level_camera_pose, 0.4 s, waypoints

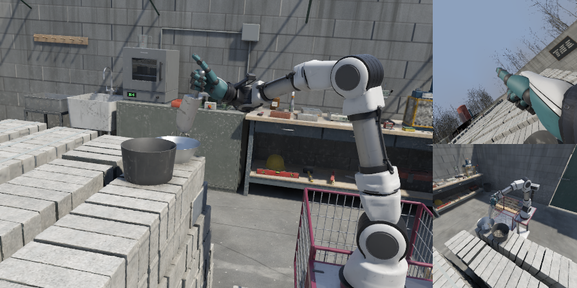R -67 88 1030, -48 2 -88, -80 -43 43, 0, tips 70 93 80, 22 41 62, 6 39 53, -12 41 47. Camera 1481, 2 26 97, 100 -7 0
R483522508452502412420457543000t500500500i500500500m500500500r500500500

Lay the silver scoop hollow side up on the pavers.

R492525499451509413430436533000t494503500i500502497m500503500r500502500
